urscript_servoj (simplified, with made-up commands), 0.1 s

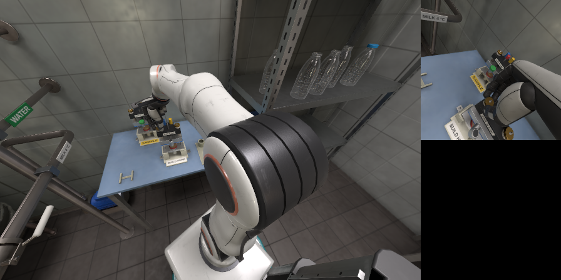R joints 12 -10 112 2 50 -39, 572 -45 1027, 0 0 -100, 100 10 0, 16, tips 17 48 175, 34 84 177, 8 87 178, -15 61 79, -31 60 72. Torso joints 391. Base. Camera 3 104 1461, 54 -46 -70, -65 -76 0
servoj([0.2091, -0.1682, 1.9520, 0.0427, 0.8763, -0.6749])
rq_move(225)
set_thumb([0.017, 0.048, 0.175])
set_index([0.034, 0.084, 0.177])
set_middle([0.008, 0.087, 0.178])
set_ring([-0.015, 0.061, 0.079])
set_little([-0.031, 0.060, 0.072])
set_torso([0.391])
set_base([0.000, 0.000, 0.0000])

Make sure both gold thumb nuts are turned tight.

servoj([0.2151, -0.1644, 1.9497, 0.0591, 0.8827, -0.7091])
rq_move(253)
set_thumb([0.029, 0.083, 0.161])
set_index([0.031, 0.069, 0.172])
set_middle([0.007, 0.067, 0.169])
set_ring([-0.015, 0.062, 0.079])
